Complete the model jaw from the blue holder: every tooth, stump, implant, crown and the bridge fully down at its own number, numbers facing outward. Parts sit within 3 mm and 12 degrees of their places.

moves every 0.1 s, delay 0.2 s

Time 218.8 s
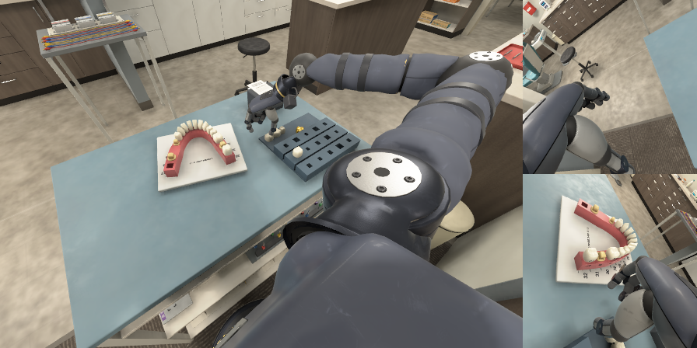C552 R502610380500600500403500525031t515515624i515579626m506543574r490540566l479539559e590547337 L383563247500600500579500438096t515512623i521394624m504394625r487393622l472396602e385550161 E448552

R529500494499518500500
R529501494500517500500
R529502494500517499500
R528504494500517499500e511492478
R525506495500517500500e511495479
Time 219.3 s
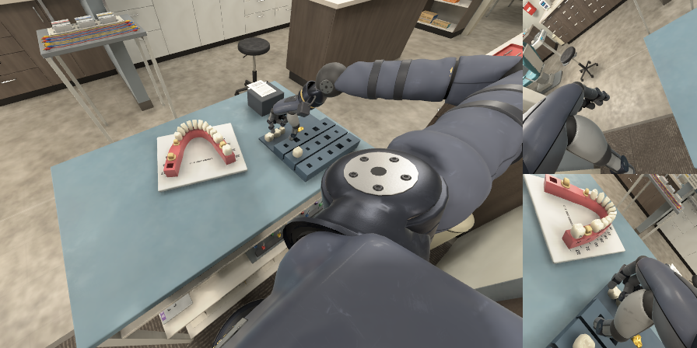C552 R518610377500600500417500556031t515515624i515579626m506543574r490540566l479539559e601540322 L383563247500600500579500438096t515512623i521394624m504394625r487393622l472396602e385550161 E448552

R521508496500515500500
R516511497500512500500
R511512498500509500500
R506511499500506500500
R502508500
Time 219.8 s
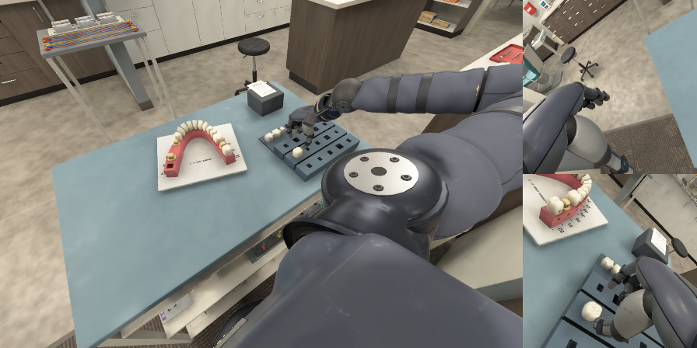C552 R530615375500600500436500577031t515515624i515579626m506543574r490540566l479539559e606537313 L383563247500600500579500438096t515512623i521394624m504394625r487393622l472396602e385550161 E448552

R500504500
hold
hold
R500505500t500504500i500496500
R500510499t500505500i500495500
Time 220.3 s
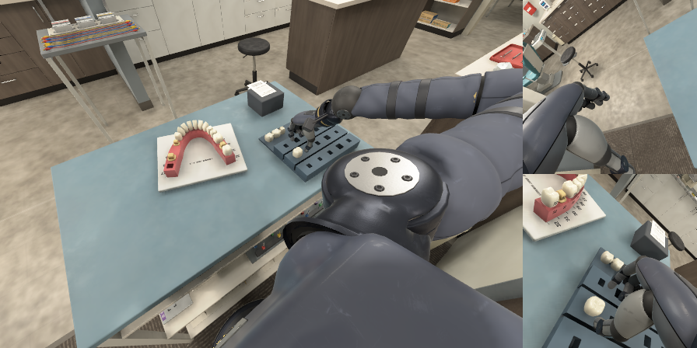C552 R531618375500600500439500579031t515515624i515579626m506543574r490540566l479539559e606538312 L383563247500600500579500438096t515512623i521394624m504394625r487393622l472396602e385550161 E448552

R500513500i500495500
R500515500500501500500t500504500i500494500
R500514500t500504500i500494500
R500511500i500494500
R500506499t500504500i500494500
